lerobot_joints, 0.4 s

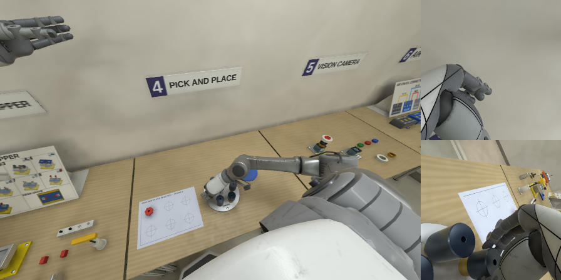R joints 9 60 -44 110 -101 38 101, 401 -200 63, 36 4 -93, -12 99 0, 34, tips 14 24 134, 26 75 135, 7 74 135, -11 47 60. L joints 58 47 -20 109 76 -37 99, 695 77 713, -6 -99 9, -100 7 1, 104, tips 9 10 133, 25 -112 135, 7 -113 135, -11 -113 131. Torso joints 900. Camera 126 -41 761, 61 -35 -71, -49 -87 0
{"right_j1.pos": 8.9, "right_j2.pos": 60.0, "right_j3.pos": -44.1, "right_j4.pos": 110.2, "right_j5.pos": -101.5, "right_j6.pos": 38.2, "right_j7.pos": 101.5, "right_grip.pos": 33, "right_thumb_x.pos": 14.2, "right_thumb_y.pos": 23.9, "right_thumb_z.pos": 133.9, "right_index_x.pos": 26.1, "right_index_y.pos": 74.8, "right_index_z.pos": 135.3, "right_middle_x.pos": 7.3, "right_middle_y.pos": 74.0, "right_middle_z.pos": 135.5, "right_ring_x.pos": -10.7, "right_ring_y.pos": 46.5, "right_ring_z.pos": 60.5, "left_j1.pos": 57.6, "left_j2.pos": 47.0, "left_j3.pos": -19.8, "left_j4.pos": 109.1, "left_j5.pos": 76.3, "left_j6.pos": -37.0, "left_j7.pos": 98.9, "left_grip.pos": 100, "left_thumb_x.pos": 8.8, "left_thumb_y.pos": 9.9, "left_thumb_z.pos": 133.1, "left_index_x.pos": 24.9, "left_index_y.pos": -112.5, "left_index_z.pos": 134.8, "left_middle_x.pos": 6.5, "left_middle_y.pos": -112.5, "left_middle_z.pos": 135.3, "left_ring_x.pos": -11.4, "left_ring_y.pos": -113.2, "left_ring_z.pos": 131.3, "t1.pos": 900.4}

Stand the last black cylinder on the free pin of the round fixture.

{"right_j1.pos": 8.9, "right_j2.pos": 60.0, "right_j3.pos": -44.1, "right_j4.pos": 110.2, "right_j5.pos": -101.5, "right_j6.pos": 38.3, "right_j7.pos": 101.5, "right_grip.pos": 46, "right_thumb_x.pos": 13.0, "right_thumb_y.pos": 16.5, "right_thumb_z.pos": 134.0, "right_index_x.pos": 26.1, "right_index_y.pos": 82.4, "right_index_z.pos": 135.4, "right_middle_x.pos": 7.3, "right_middle_y.pos": 83.5, "right_middle_z.pos": 135.6, "right_ring_x.pos": -10.7, "right_ring_y.pos": 45.5, "right_ring_z.pos": 63.5, "left_j1.pos": 57.7, "left_j2.pos": 46.9, "left_j3.pos": -19.8, "left_j4.pos": 109.1, "left_j5.pos": 76.3, "left_j6.pos": -37.0, "left_j7.pos": 98.9, "left_grip.pos": 100, "left_thumb_x.pos": 8.8, "left_thumb_y.pos": 9.9, "left_thumb_z.pos": 133.1, "left_index_x.pos": 24.9, "left_index_y.pos": -112.5, "left_index_z.pos": 134.8, "left_middle_x.pos": 6.5, "left_middle_y.pos": -112.5, "left_middle_z.pos": 135.3, "left_ring_x.pos": -11.4, "left_ring_y.pos": -113.2, "left_ring_z.pos": 131.3, "t1.pos": 900.4}
